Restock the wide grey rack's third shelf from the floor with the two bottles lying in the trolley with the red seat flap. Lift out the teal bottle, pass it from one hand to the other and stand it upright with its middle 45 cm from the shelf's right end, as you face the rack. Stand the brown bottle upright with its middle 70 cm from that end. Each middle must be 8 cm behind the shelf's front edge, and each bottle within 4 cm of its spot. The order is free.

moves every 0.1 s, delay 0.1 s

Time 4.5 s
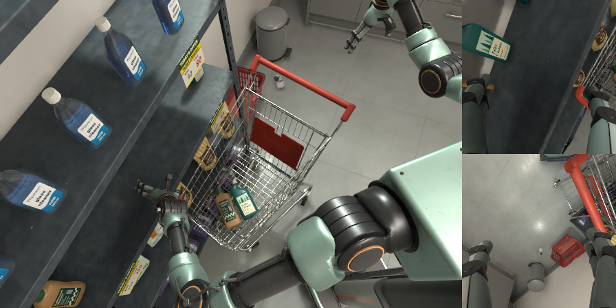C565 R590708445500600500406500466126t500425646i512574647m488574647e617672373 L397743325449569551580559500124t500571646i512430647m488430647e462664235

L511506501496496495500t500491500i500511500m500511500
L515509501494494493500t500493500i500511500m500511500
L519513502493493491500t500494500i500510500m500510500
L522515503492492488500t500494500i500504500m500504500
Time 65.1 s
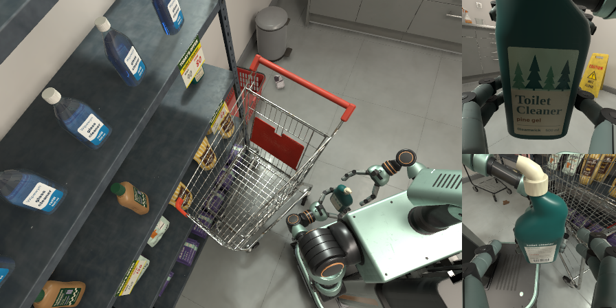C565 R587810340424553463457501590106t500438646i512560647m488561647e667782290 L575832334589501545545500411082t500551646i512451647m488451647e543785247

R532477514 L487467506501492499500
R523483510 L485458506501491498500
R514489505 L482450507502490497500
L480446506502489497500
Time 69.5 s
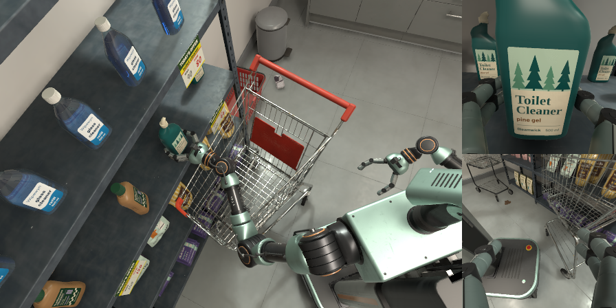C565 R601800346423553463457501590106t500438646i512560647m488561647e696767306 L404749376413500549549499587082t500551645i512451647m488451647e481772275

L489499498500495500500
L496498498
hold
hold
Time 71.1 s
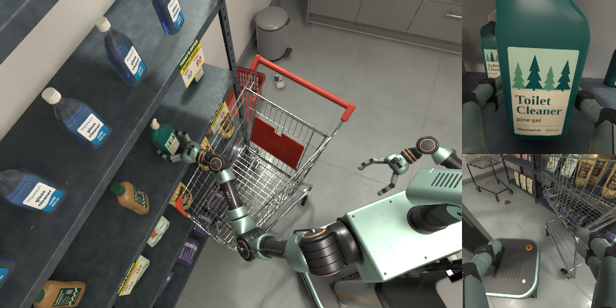C565 R601800346423553463457501590106t500438646i512560647m488561647e696767306 L398750375409500542542500591082t500551645i512451647m488452647e480770279

L501504499
L501503499
L502503499
L502503499
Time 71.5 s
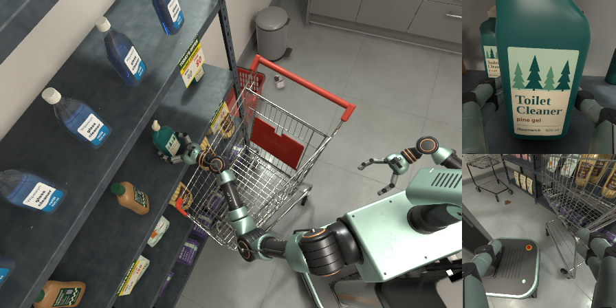C565 R601800346423553463457501590106t500438646i512560647m488561647e696767306 L398753375409500542542500591082t500551645i512451647m488452647e481771279

L501503499
L501503499
L501503499
L501503499
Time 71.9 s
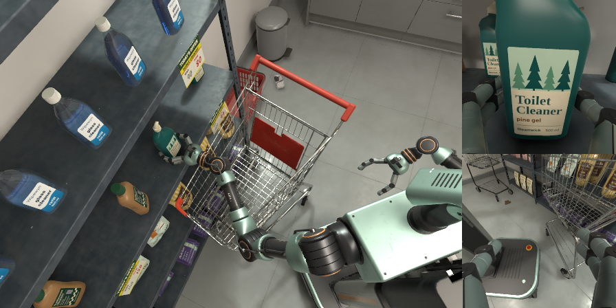C565 R601800346423553463457501590106t500438646i512560647m488561647e696767306 L398755375409500542542500591082t500551645i512451647m488452647e482772279

L501503499
L501497499
hold
hold
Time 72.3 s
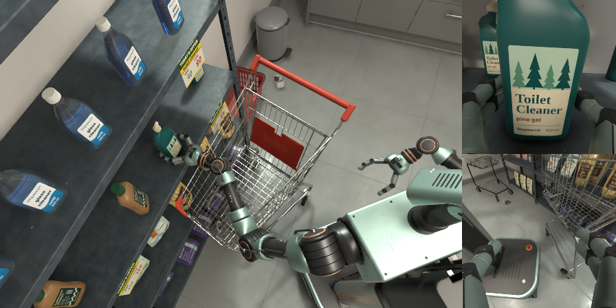C565 R602800346423553463457501590106t500438646i512560647m488561647e696767306 L398756375409500542542500591082t500551645i512451647m488451647e482772279

hold
hold
hold
L501498499t500478498i500520499m500521498
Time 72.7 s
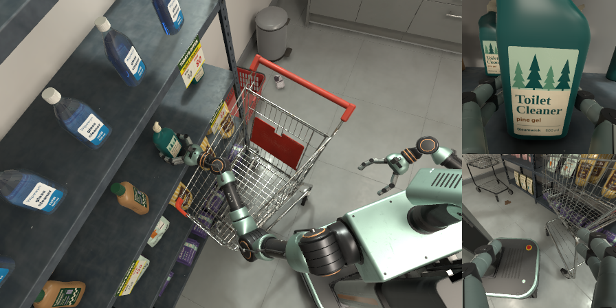C565 R601800346423553463457501590106t500438646i512560647m488561647e696767306 L398756375409500542542500591082t500551645i512451647m488451647e482772279

Lt500490500i500509500m500509500
Lt500501500i500499500m500499500
L502498499t500501500i500498500m500498500
Lt500502500i500497500m500497500
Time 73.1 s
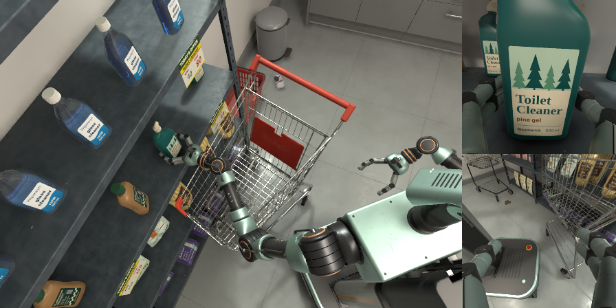C565 R601800346423553463457501590106t500438646i512560647m488561647e696767306 L398756375409500542542500591084t500552645i512451647m488451647e482772279

Lt500503500i500496500m500496500
Lt500509500i500491500m500491500
L500500499t500509500i500491500m500491500
Lt500506500
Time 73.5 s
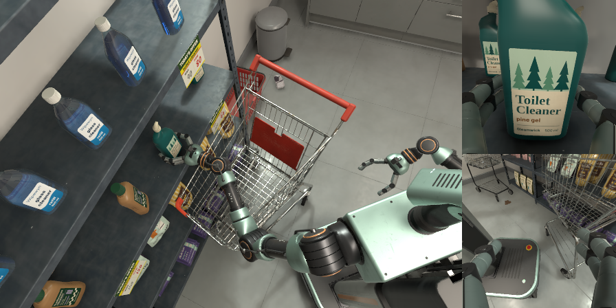C565 R602800346423553463457501590106t500438646i512560647m488561647e696767306 L398756375409500542542500591094t500556645i512446647m488446647e482772279

hold
hold
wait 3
L501499498
L502499498
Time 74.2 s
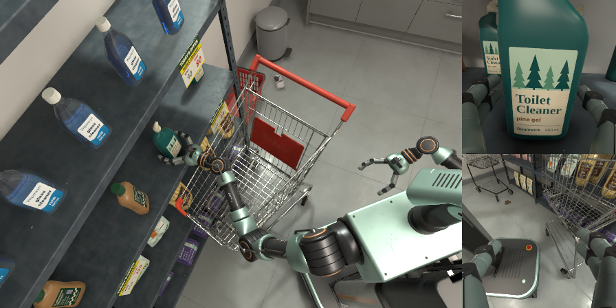C565 R602800346423553463457501590106t500438646i512560647m488561647e696767306 L398756375409500542542500591106t500562645i512439647m488439647e482772279

L504499498
L508498496
L513498493
L520497490
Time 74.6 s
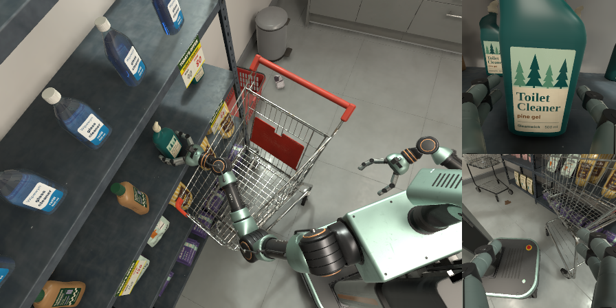C565 R602800346423553463457501590106t500438646i512560647m488561647e696767306 L400756375409500542542500591106t500562645i512439647m488439647e483772278

L526496488
L533496489
L538496491
L542495494
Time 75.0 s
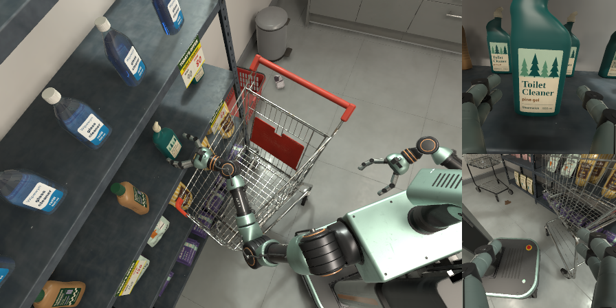C565 R602800346423553463457501590106t500438646i512560647m488561647e696767306 L410755371409500542542500591106t500562645i512439647m488439647e486776273

L543493495
L535494496
L523495496
L511497498
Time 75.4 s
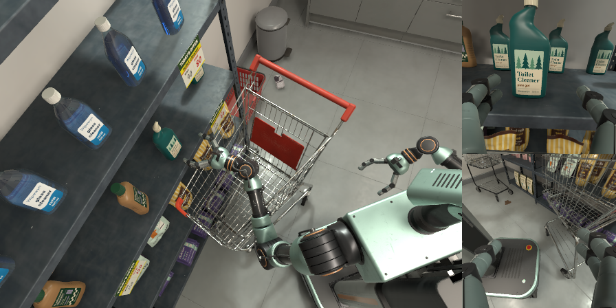C565 R602800346423553463457501590106t500438646i512560647m488561647e696767306 L427753369409500542542500591106t500562645i512439647m488439647e498782273

hold
hold
L500499499
hold
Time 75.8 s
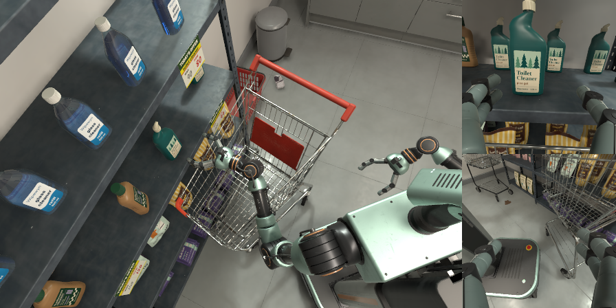C565 R602800346423553463457501590106t500438646i512560647m488561647e696767306 L429752369409500542542500591106t500562645i512439647m488439647e501783273

hold
hold
hold
hold
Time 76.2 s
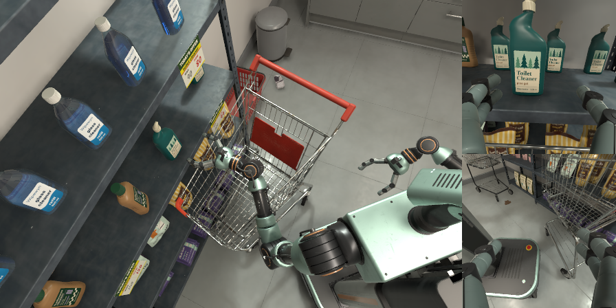C565 R602800346423553463457501590106t500438646i512560647m488561647e696767306 L430752369409500542542500591106t500562645i512439647m488439647e501783273

hold
hold
hold
hold
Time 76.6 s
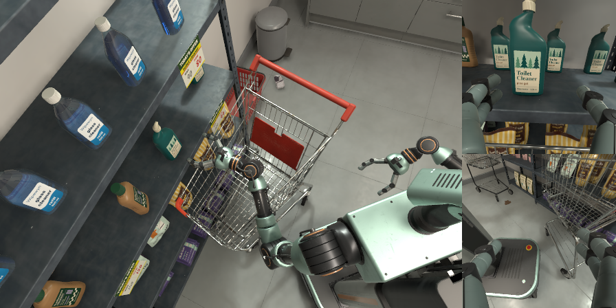C565 R602800346423553463457501590106t500438646i512560647m488561647e696767306 L430752369409500542542500591106t500562645i512439647m488439647e501783273

done
